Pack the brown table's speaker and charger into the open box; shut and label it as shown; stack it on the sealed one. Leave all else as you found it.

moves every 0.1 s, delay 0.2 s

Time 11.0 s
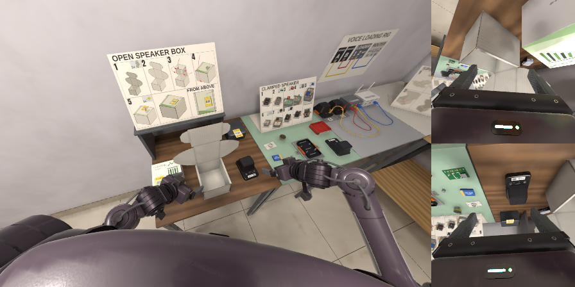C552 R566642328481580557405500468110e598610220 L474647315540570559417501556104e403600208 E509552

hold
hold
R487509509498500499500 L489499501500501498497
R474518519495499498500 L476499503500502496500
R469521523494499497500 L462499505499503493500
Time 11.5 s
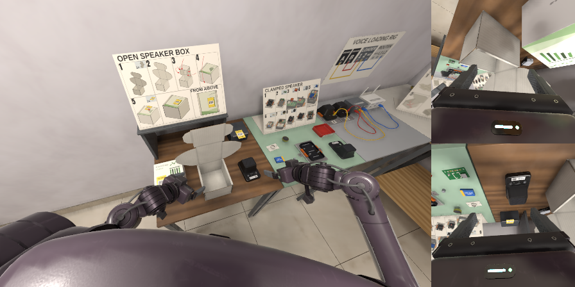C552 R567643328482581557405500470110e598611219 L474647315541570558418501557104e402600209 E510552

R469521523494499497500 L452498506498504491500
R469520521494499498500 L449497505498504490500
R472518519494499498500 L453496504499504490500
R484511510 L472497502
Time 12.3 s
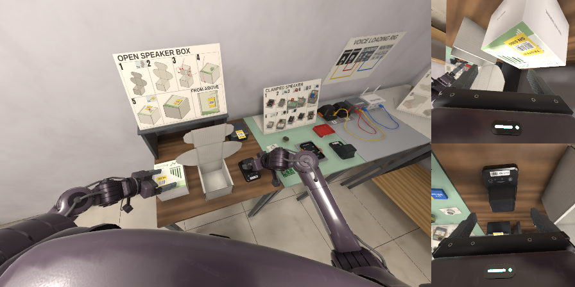C552 R548657342486588545405501467110e587616242 L447646318557563553424517563101e390587210 E510552

hold
hold
L501499499
hold
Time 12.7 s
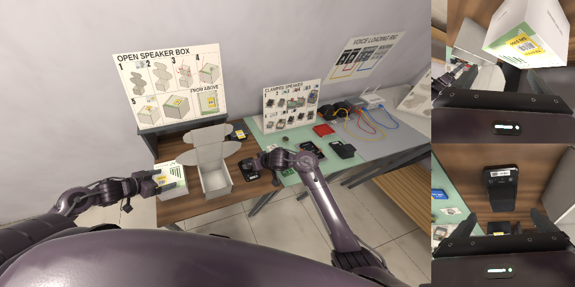C552 R548657342485588545405501467110e587616242 L447646318558563552424517563101e390587210 E510552

hold
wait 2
R500504502 L481498503500502496500e504507502
R499509504500501500500 L464497508501504493500e499507509
R498515507 L467498516503506494500
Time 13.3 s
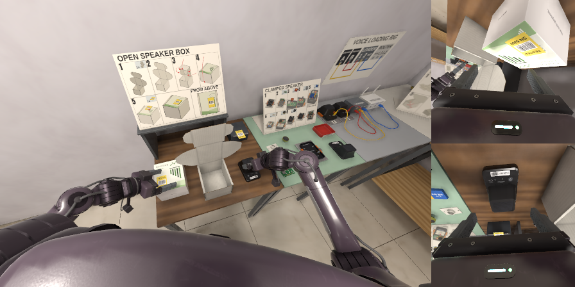C552 R548657342485588545405501467110e587616242 L446646319558562552425518563101e390587210 E510552

R497519509500501500500 L481499524505507496500
R498521510500502500500 L498500534509508499500
R499521510 L512502541512509502500
R499520510501501500500 L520502544514510503500
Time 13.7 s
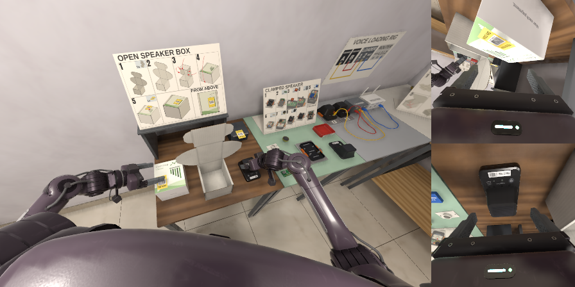C552 R547664346486589544405501469110e587616244 L435645328568554550432520571101e387589218 E510552

R499518509501501500460 L523502545515510504500
R499511504500501500460 L524502546515509504500
R499503500500501500460 L522502543514509504500
L514501526509505503500
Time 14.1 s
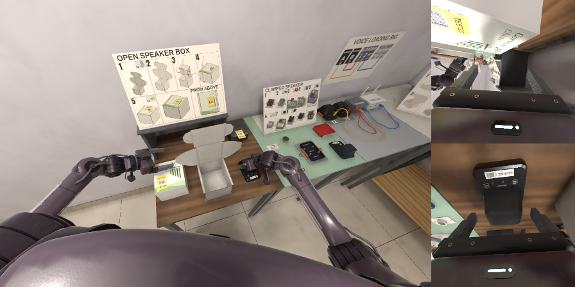C552 R546673350487588545404501471110e586615246 L443646347573547549444500583101e384594237 E510552

hold
R501499497500500500460 L502499497
R501499497500500500460 L502499497500500500500
R501499499501500500460
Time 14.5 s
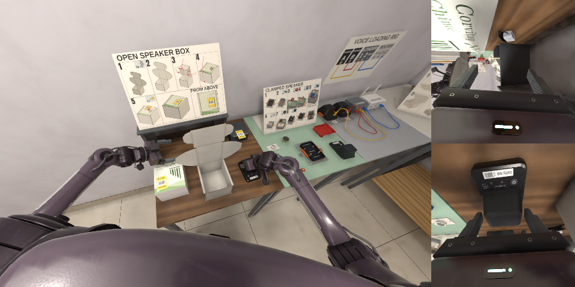C552 R545673350488588545404501471077e586615245 L448647357575544549449490586101e386596249 E510552

R501499500501500500490
R501499500500500500490 L501499499
R501499499500500500490
R500499499
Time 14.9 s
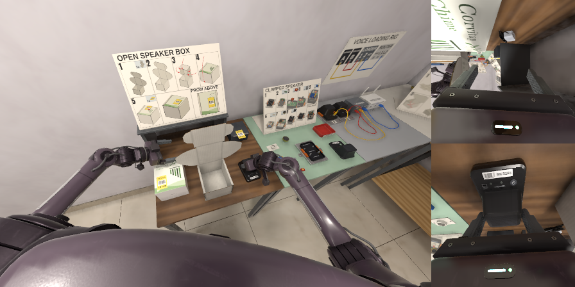C552 R546673350488588545404501471074e586615245 L448647357575544549450490586101e386597250 E510552

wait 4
R501499499 L501499498
hold
R502499499
hold
hold
hold
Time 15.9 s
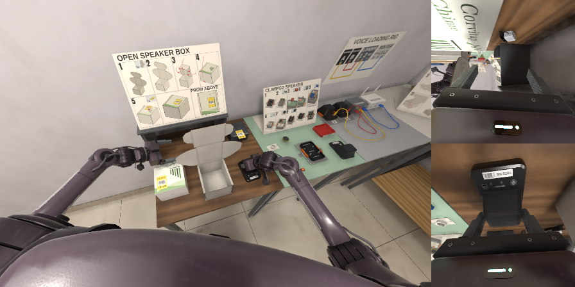C552 R546673350488588545404501471074e586615246 L448647357575544549450490586101e386597249 E510552

R501492496 L513505515502502502500
R502484493 L525512531504503504500
R502476491 L530518535500500505500
R499469486501500498500 L532525530495497505500
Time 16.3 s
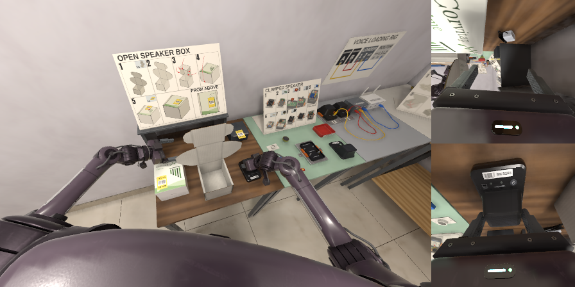C552 R546671350488588545404501471074e587615246 L452649362575544549451487587101e388598253 E510552

R490465478502499495500 L534529524491494505500
R481465472503499492500 L534531521488492506500
R476464469504500490500 L534533520487491506500
R473464468505500489500 L533531519488491506500
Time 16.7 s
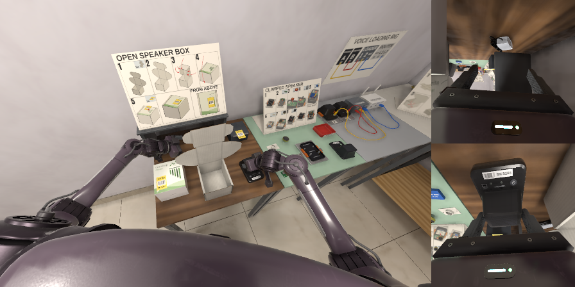C552 R543658342492588547405507471074e585617241 L466661374569554548448492585101e399605268 E510552

R472466469505499490500 L521519511492495504500
R471468472504499491500 L507505503497498502500
R466474478
R460481486500500500500
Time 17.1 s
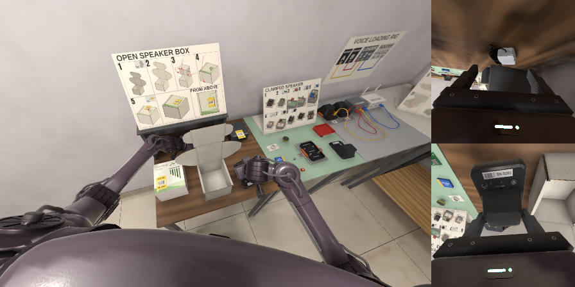C552 R531643329505585553407524471074e580619237 L476672381561565545440500580101e412608279 E510552

R454491497498501506500 L499499499
R451500507496502512500
R449506512494501516500
R451507513494501516500
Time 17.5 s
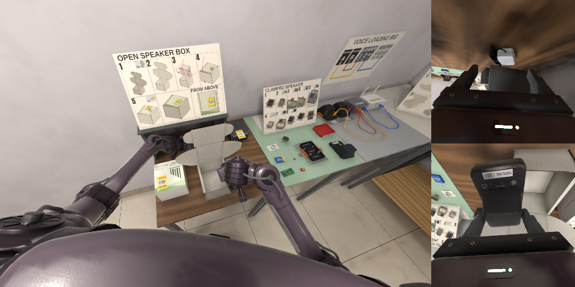C552 R514637326503586551406520472073e568622240 L477671382561565546440500580101e413608280 E510552

R469503507497501510500
R490499500
R500498498
hold
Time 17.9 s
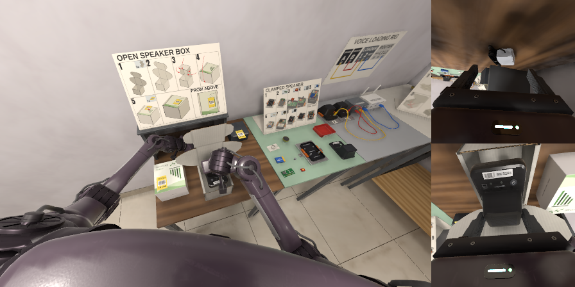C552 R497640330488588545404501473073e557622245 L477672381561565546440500580101e413608279 E510552

R502500499
R501506499
R501514499
R501522499
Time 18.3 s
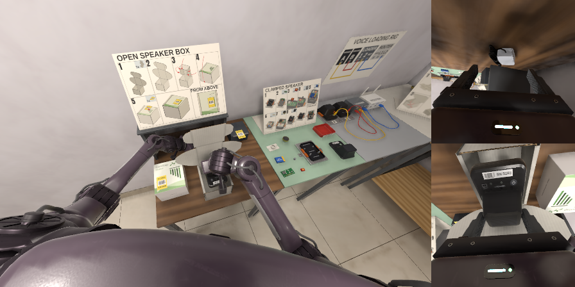C552 R497640330488588546404501473074e557622245 L477672381561565546440500580101e413608280 E510552

R501529499
R501531499500501501500e528489518
R501531499e524488517
R501532499
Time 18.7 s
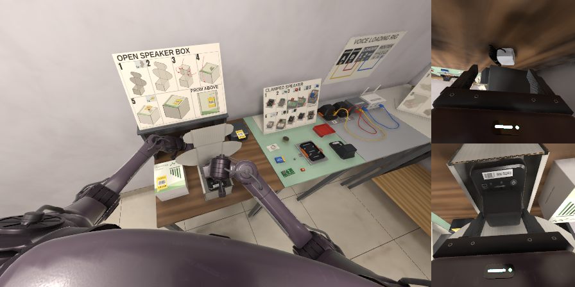C552 R497652330488588546404501473073e567620249 L477672381561565546440500580101e413608280 E510552

R501531499500500500500
R501525499
R501519498
R501513498
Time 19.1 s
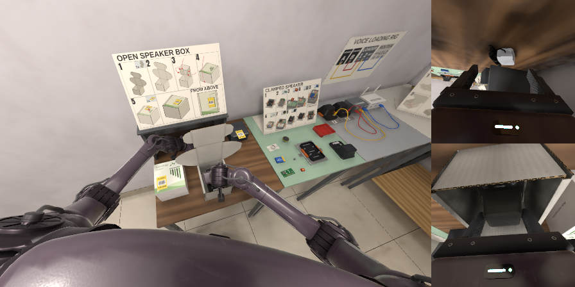C552 R497666331488588545403501474073e576615256 L477672381561565546440500580101e413608279 E510552

R501509499500501500510
R501504499
hold
R500499499
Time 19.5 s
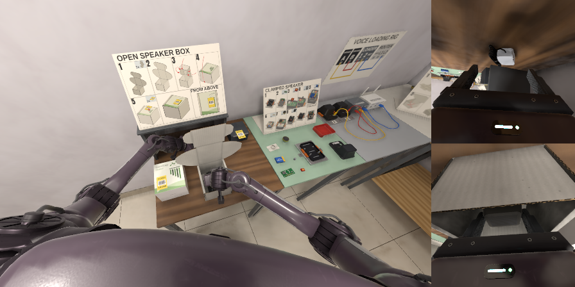C552 R497672331489588545403501475073e578614258 L477672381561565546440500580101e413608279 E510552

hold
hold
hold
hold
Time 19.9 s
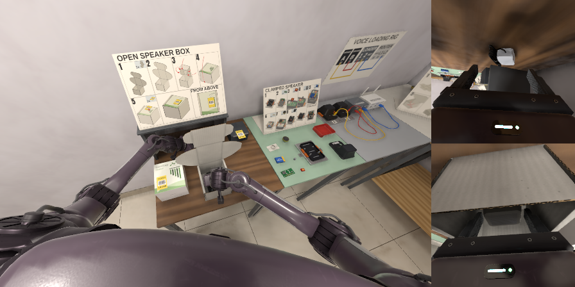C552 R497672331489588545403501475083e577614258 L477672381561565546440500580101e413608279 E510552

hold
hold
R501500498
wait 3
R501489499 L503502501
R501478499 L506505503
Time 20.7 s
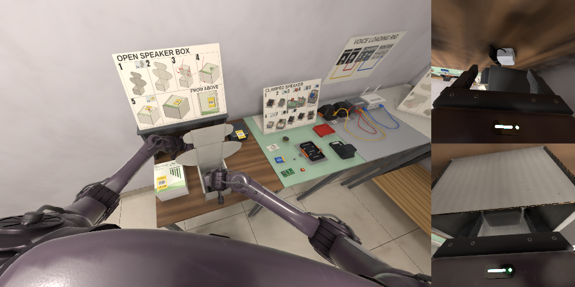C552 R497672331489588545403501475083e578614258 L477672381561565546440500580101e413608280 E510552

R500467499 L510508506499499501500
R501460499500499500460 L512510508
R507460501502498501460 L512511508499499502500
R514463504503497502460 L512512508
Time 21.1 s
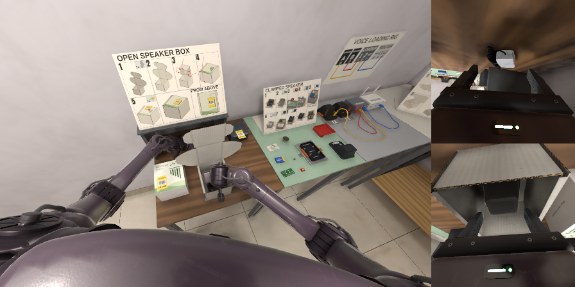C552 R497661331488588546403501474083e576616255 L480675384560566545439500579101e416608282 E510552

R526468509506494503500e505503488 L513512508499499502500
R536474513508492504462e522497491 L512511508499499502460
R541476515509491505500e529494491 L508506505500499501460
R540476515510491506500 L503500500500499500460
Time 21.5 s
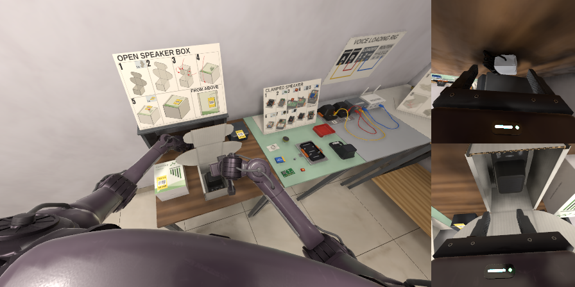C552 R505646334482584550405499467046e573619248 L485681388558568545438500579101e424608288 E510552

R539475514510491505500
R538475514509490505500 L499498498
R539475515509490505500
R540476515510491505500
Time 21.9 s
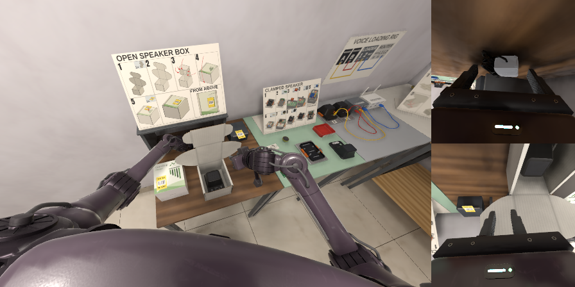C552 R522636341468574558411497454030e586616243 L486682389557568545438500578101e426607289 E510552

R540476514510491506500
R539475513510490506500 L500499498500500500460
R539474513510490505500 L500499498500500500460
R536476513509491505500 L500499499501500500460
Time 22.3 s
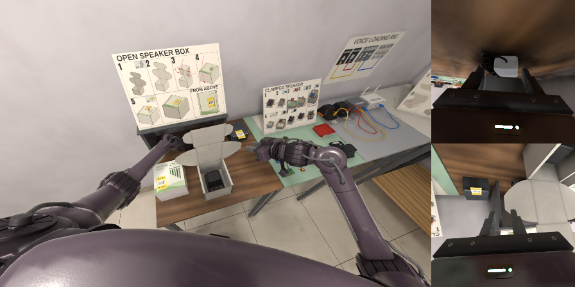C552 R540625347453562562419498441030e597610239 L486682389557568545438500578068e426607289 E510552

R521485508505495503500 L500499499501500500490
R506495502 L499499499500500500490
L499499499500500500490
hold
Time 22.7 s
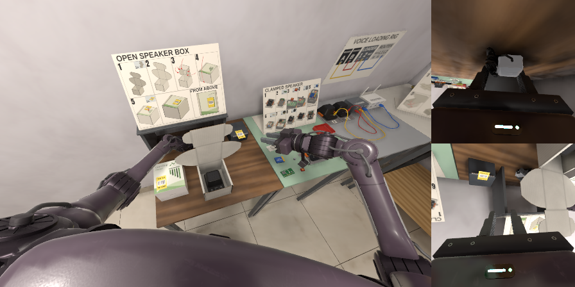C552 R552617352443553563426500433030e603605239 L485682389557568546438500578056e425607289 E510552

R499499498
hold
hold
hold
hold
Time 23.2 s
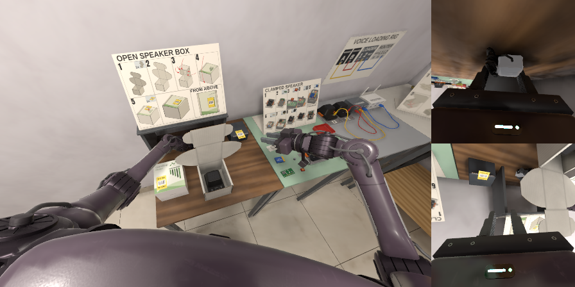C552 R552617352443553563426500433030e604605239 L486682389557568546438500578056e426607289 E510552

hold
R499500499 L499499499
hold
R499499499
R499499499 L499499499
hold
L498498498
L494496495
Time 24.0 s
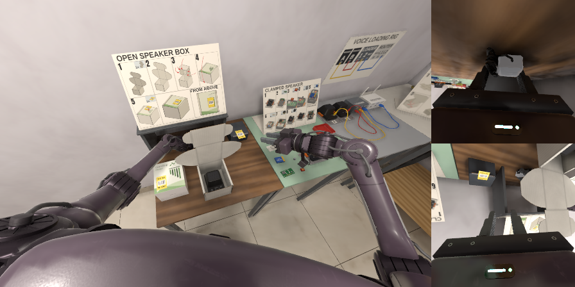C552 R551617352444553563426500433030e604605239 L485682389557568546438500578056e426607289 E510552

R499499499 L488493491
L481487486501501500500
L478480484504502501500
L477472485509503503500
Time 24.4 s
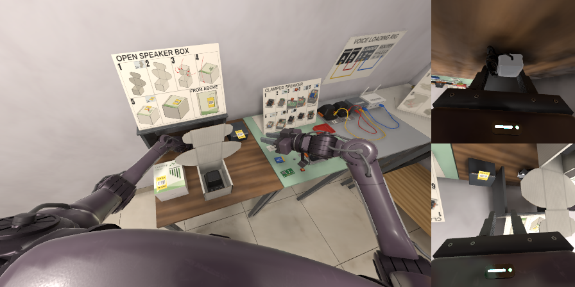C552 R551617352443553563426500433030e603605239 L482680386557568546438500578057e422608287 E510552

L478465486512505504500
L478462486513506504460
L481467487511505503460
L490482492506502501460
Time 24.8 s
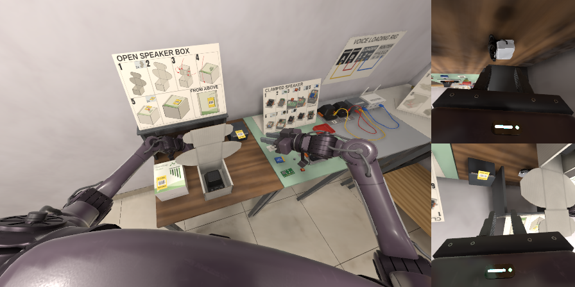C552 R551617352443553563426500433030e604605240 L472667381556564552443485581046e408608276 E510552

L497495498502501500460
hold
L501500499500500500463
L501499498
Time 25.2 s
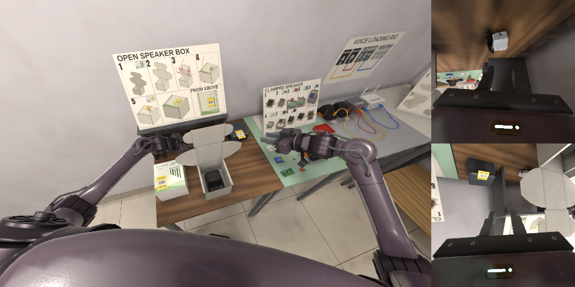C552 R551617352444554563426500433030e604605240 L468660378557561555446478581030e401605271 E510552

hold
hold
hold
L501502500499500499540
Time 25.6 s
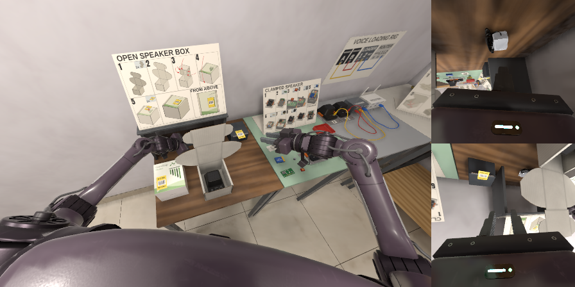C552 R551617352444553563426500433030e604605240 L468660378557561555446478581000e401605270 E510552

L502504501498500499540
L503507502498499498540
L504509503497499497540
L505510502496500497540
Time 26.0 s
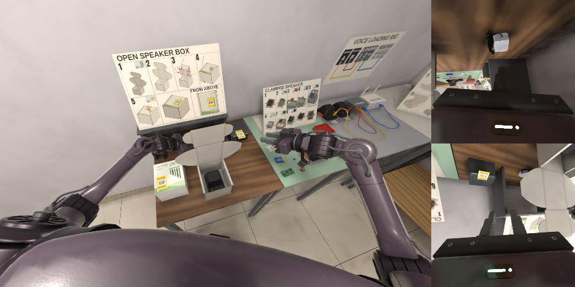C552 R551617352444554563426500433030e604605240 L469662378558562554445480581000e402606271 E510552

L504509502497500498540
L504510503497499498540
L504510503496499497539
L505510502496499497500
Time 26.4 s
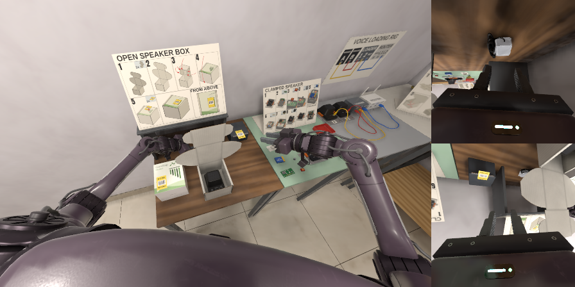C552 R551617352444554563426500433030e604605240 L471667380560562551444487582054e405607274 E510552

L504509502497499498500
L503505501498500499500
hold
hold
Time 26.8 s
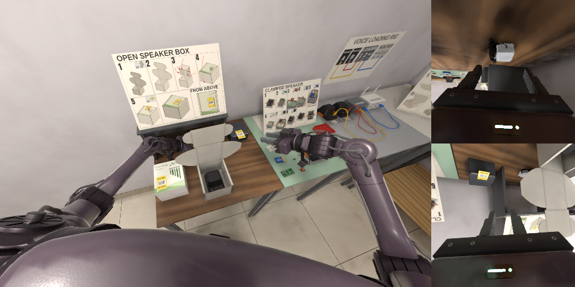C552 R551617352444554563426500433030e604605239 L473671382562562549443493582085e409608277 E510552

hold
L503506500499499500500
L507513502497499501500
L509515503496499501500
L508514503496499501500
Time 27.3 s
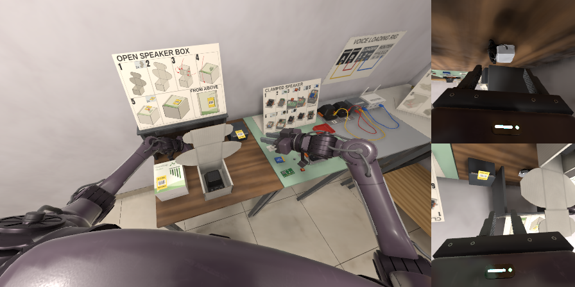C552 R551617352444553563426500433030e604605240 L473673382561563548442494582085e411608279 E510552

L508515501496499501500
L507513501496499501500
L505508500
hold
